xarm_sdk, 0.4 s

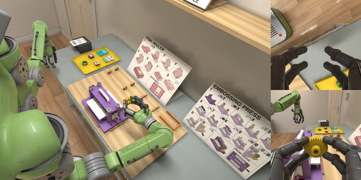R 481 -37 196, 1 99 -11, 100 -1 0, 25, tips 19 -20 145, 18 21 145, -18 22 146, -18 -22 145. L 301 554 114, 0 -1 -100, 50 87 -1, 34, tips 19 25 147, 18 -25 147, -18 -25 147, -18 25 146. Base. Camera 120 -441 895, 47 48 -74, 78 -62 9
right.set_servo_cartesian([481.3, -37.3, 195.9, 179.6, -83.7, 89.8])
right.set_gripper_position(169)
right.move_thumb(19.0, -20.1, 145.1)
right.move_index(18.4, 20.9, 145.1)
right.move_middle(-18.4, 21.6, 145.5)
right.move_ring(-18.4, -22.1, 145.5)
left.set_servo_cartesian([300.8, 554.2, 114.3, -179.6, 0.1, 150.0])
left.set_gripper_position(228)
left.move_thumb(18.8, 24.6, 146.7)
left.move_index(18.4, -25.3, 146.6)
left.move_middle(-18.4, -24.9, 146.6)
left.move_ring(-18.4, 24.7, 146.4)
base.move(0.0, 0.0, 0.0)

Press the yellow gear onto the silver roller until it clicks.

right.set_servo_cartesian([457.1, -106.4, 125.9, 180.0, -84.9, 89.9])
right.set_gripper_position(64)
right.move_thumb(18.1, 1.0, 136.0)
right.move_index(18.4, -9.7, 131.0)
right.move_middle(-17.4, -10.5, 130.5)
right.move_ring(-17.9, 9.4, 131.0)
left.set_servo_cartesian([300.7, 554.2, 114.3, -179.6, 0.1, 150.0])
left.move_index(18.4, -25.2, 146.7)
left.move_middle(-18.4, -25.0, 146.6)
left.move_ring(-18.4, 24.8, 146.4)
base.move(0.0, -0.1, 0.0)
